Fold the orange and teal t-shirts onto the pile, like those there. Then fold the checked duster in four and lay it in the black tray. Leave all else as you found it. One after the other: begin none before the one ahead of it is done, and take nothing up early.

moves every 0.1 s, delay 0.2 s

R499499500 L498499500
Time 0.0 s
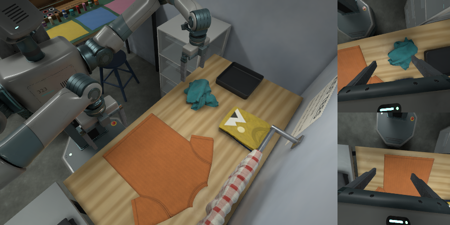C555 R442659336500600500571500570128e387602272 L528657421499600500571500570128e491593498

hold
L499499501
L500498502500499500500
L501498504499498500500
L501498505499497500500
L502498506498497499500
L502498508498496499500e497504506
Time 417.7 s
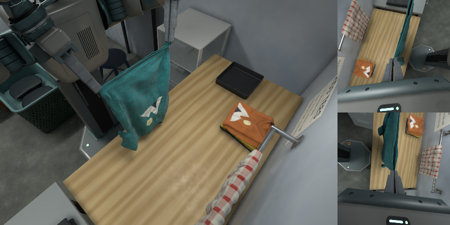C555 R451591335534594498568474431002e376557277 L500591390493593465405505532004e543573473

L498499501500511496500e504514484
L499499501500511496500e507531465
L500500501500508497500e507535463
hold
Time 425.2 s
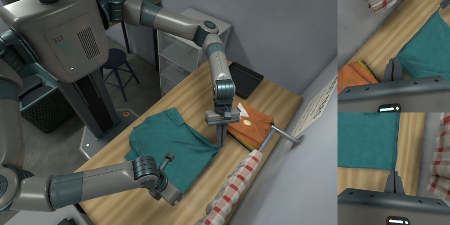C555 R509689284539591491565465432002e399617278 L558689338509590458401504487004e542622451

R513518488497501496500 L514516488498496499500e496504483
R513517488497501496500 L513516488498496499500e496504482
R512515489497501496500 L512516489498496499500e496503483
R508510492 L508510493e497502487
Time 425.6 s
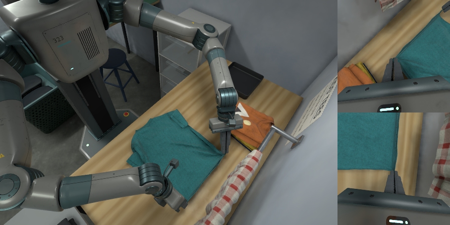C555 R515696279543589487562460433002e401622280 L563696333511589455402504482004e541623446

L504504497e498501492
hold
hold
R499499500499501500500
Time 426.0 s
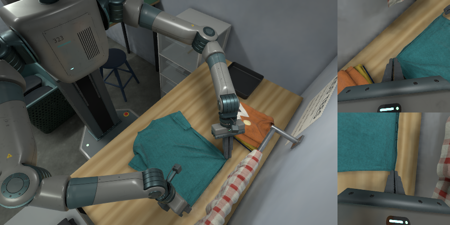C555 R518701276546587484560456433002e403625282 L567700330513588454402504479004e540624443

R499499500
R499499500499500500522
R499498498500500500500
R499497497
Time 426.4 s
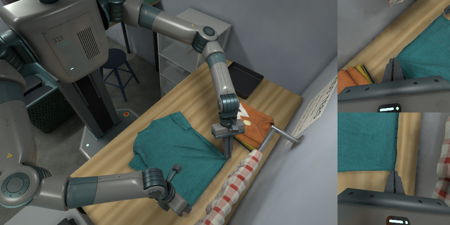C555 R518701276546587484560456433002e403625282 L567700330513588454402504479004e540624443

R499496496
R499496497
hold
R497494500
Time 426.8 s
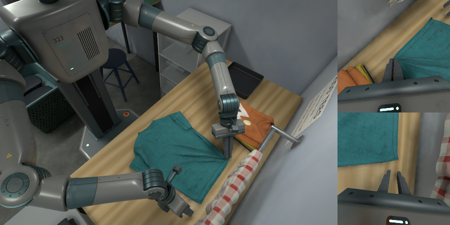C555 R518700275546587484560456433024e403624282 L567700330513588454402504479004e540624443

R494486502
R490478504499499500500
R488475507
R487475512498496502500
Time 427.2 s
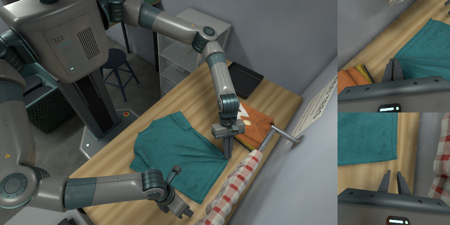C555 R517698274546587484560456433024e402623281 L567700330513588454402504479004e540624443

R487475516498492504500
R488474521498488506500
R487475527498486507500
R487475532497485508500
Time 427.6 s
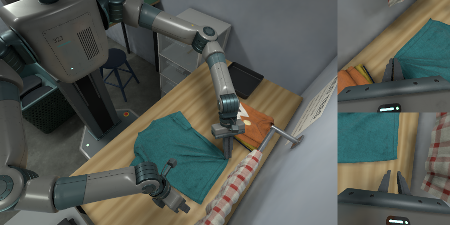C555 R513690277545588484563455437024e399619278 L567700330513588454402504479004e540624443

R486478537497485509500
R486481540497484509500
R486488543497482509500
R486494546497481508500
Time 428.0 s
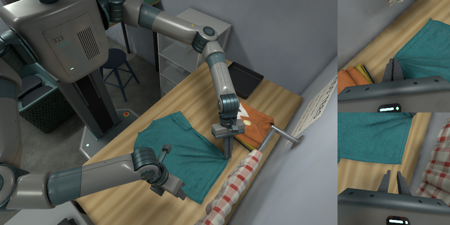C555 R509682288540591488577460450024e400612277 L567700330513588454402504479004e540624443

R486498549497480508500
R486500552498479508500
R487501556498478508500e521493510
R488502560498478507500
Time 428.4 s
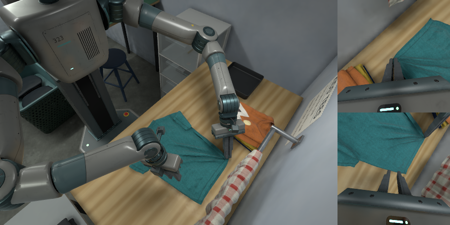C555 R505679303533594492589467470024e403608278 L567700330513588454402504479004e540624443

R490502561497478507500
R491502562497478507500
R494503562497477507500
R495504560498478507500
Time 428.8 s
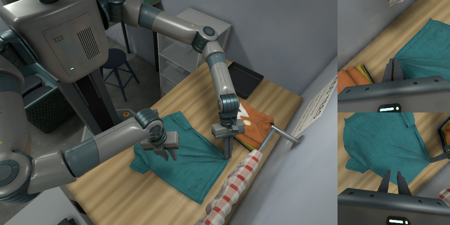C555 R501680323526597497597474496024e411606282 L567700330513588454402504479004e540624443

R498504557498478507500
R500504553498479507500
R502506550499480505500
R504508546499481504503
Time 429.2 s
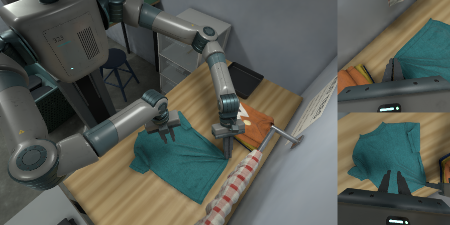C555 R500681344518598499596483523024e423605290 L567700330513588454402504479004e540624443

R505511543500482503500
R506512541500483503504
R507513539500485503500
R507513536499486503500
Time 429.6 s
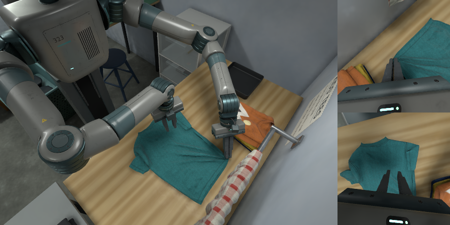C555 R502684360512599501589489545027e434606300 L567700330513588454402504479004e540624443

R507514533499486502500
R508514530500487502503
R508513528500488502500
R508512527500489502500
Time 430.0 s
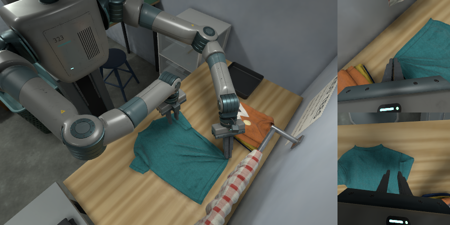C555 R505689373507600502580493560028e443609310 L567700330513588454402504479004e540624443

R508512526500489501500
R507510521500491501500
hold
hold
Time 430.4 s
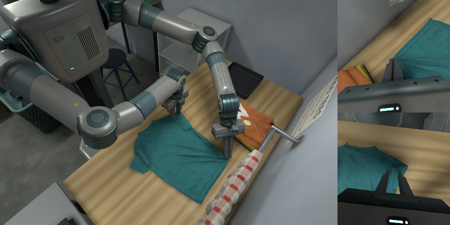C555 R508694383504600503570495571031e449612319 L567700330513588454402504479004e540624443

hold
R498499500
hold
R499503500499500500500
